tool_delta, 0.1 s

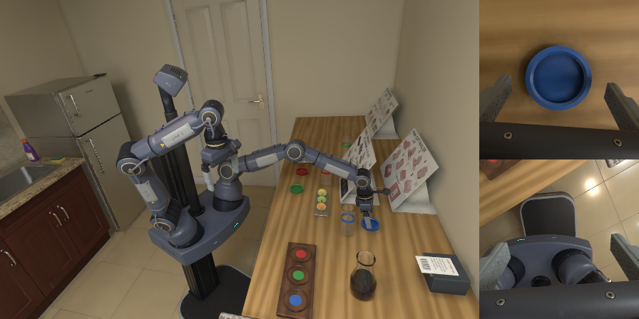R -118 486 776, 0 100 0, -65 0 -76, 110. L 486 945 1011, 19 98 -9, -43 0 -90, 102. Base. Camera 991, -6 48 88, 99 13 0

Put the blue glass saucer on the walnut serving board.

R500500500500500500500 L500499520500500500500
